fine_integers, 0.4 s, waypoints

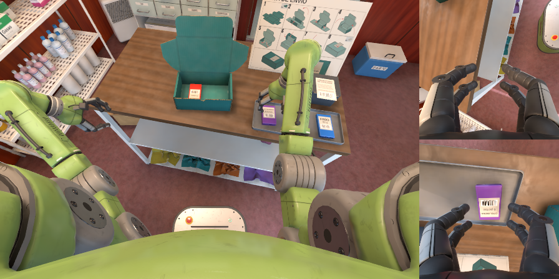R 529 -250 70, 11 -2 -99, 10 100 -1, 68, tips 19 -42 147, 18 42 147, -18 42 147, -18 -42 147. L 475 404 76, 35 -37 -86, -93 0 -38, 44, tips 19 29 146, 18 -30 147, -18 -30 146, -18 29 146. Base. Head 0 63. Camera 96 1 634, 45 0 -89, 0 -100 0
52864,-25029,7037,1432,30274,-254,6802,1860,-4216,14667,1842,4186,14654,-1842,4232,14658,-1842,-4226,14680,47512,40377,7618,-20572,22184,-8337,4377,1884,2948,14642,1842,-3028,14671,-1842,-3011,14627,-1842,2935,14618,0,0,0,0,10980

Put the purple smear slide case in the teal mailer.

52420,-25166,1703,1440,30346,-264,6826,1860,-4233,14667,1842,4140,14635,-1842,4285,14657,-1842,-4203,14681,47529,40364,7599,-20568,22181,-8333,4425,1886,2908,14666,1842,-3072,14632,-1842,-3056,14638,-1842,2990,14606,9,14,1,2,10978
